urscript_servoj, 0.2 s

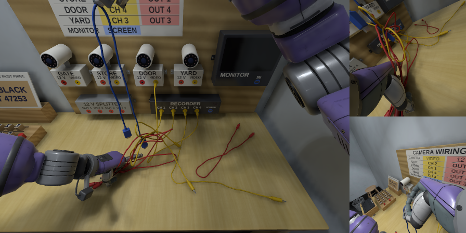R joints 118 11 -43 89 82 -84 62, 479 127 481, -32 59 -74, 88 47 -1, 0, tips 18 39 107, 19 51 109, 7 45 62, -10 43 56. L joints -54 120 39 122 23 -27 67, 419 194 4, -2 2 -100, -81 58 3, 52, tips 17 -27 106, 26 -143 97, 6 -43 74, -10 -40 66. Torso joints 408. Base. Head 0 43. Camera 178 0 514, 74 0 -68, 0 -100 0
servoj([2.0525, 0.1942, -0.7577, 1.5548, 1.4373, -1.4577, 1.0769]) # right
rq_move(255) # right
set_thumb([0.018, 0.039, 0.107]) # right
set_index([0.019, 0.051, 0.109]) # right
set_middle([0.007, 0.045, 0.062]) # right
set_ring([-0.010, 0.043, 0.056]) # right
servoj([-0.9364, 2.0858, 0.6724, 2.1282, 0.4094, -0.4651, 1.1728]) # left
rq_move(118) # left
set_thumb([0.017, -0.027, 0.106]) # left
set_index([0.026, -0.143, 0.097]) # left
set_middle([0.006, -0.043, 0.074]) # left
set_ring([-0.010, -0.040, 0.066]) # left
set_torso([0.408])
set_base([0.000, 0.000, 0.0000])
set_head([-0.0012, 0.7424])

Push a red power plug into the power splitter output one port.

servoj([2.0521, 0.1951, -0.7576, 1.5560, 1.4367, -1.4575, 1.0779]) # right
set_thumb([0.019, 0.051, 0.099]) # right
set_index([0.022, 0.040, 0.100]) # right
set_ring([-0.010, 0.043, 0.055]) # right
set_thumb([0.017, -0.027, 0.107]) # left
set_middle([0.006, -0.044, 0.074]) # left
set_ring([-0.010, -0.040, 0.065]) # left
set_base([0.000, 0.000, -0.0001])
